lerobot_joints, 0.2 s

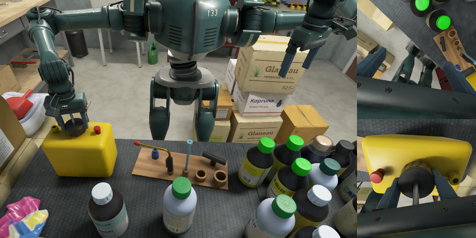R joints 79 80 -88 110 -95 83 -165, 388 -397 219, 0 0 -100, 27 -96 0, 59. L joints 121 73 -90 122 -66 110 -96, 327 307 439, 1 0 -100, 52 -85 0, 110. Torso joints 447. Base. Camera 908 -79 731, -75 5 -66, 1 100 6
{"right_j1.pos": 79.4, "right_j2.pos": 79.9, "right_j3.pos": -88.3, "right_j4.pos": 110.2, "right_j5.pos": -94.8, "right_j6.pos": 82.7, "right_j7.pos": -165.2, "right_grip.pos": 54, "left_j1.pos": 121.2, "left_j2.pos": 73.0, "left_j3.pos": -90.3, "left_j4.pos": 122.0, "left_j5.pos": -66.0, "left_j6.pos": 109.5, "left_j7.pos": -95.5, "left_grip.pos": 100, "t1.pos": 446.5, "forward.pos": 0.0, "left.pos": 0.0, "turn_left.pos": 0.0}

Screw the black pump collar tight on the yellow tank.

{"right_j1.pos": 85.1, "right_j2.pos": 79.8, "right_j3.pos": -94.4, "right_j4.pos": 110.2, "right_j5.pos": -94.0, "right_j6.pos": 81.9, "right_j7.pos": -159.7, "right_grip.pos": 45, "left_j1.pos": 121.4, "left_j2.pos": 72.9, "left_j3.pos": -90.3, "left_j4.pos": 121.7, "left_j5.pos": -65.8, "left_j6.pos": 109.8, "left_j7.pos": -95.5, "left_grip.pos": 100, "t1.pos": 444.3, "forward.pos": -0.1, "left.pos": -0.2, "turn_left.pos": 0.0}
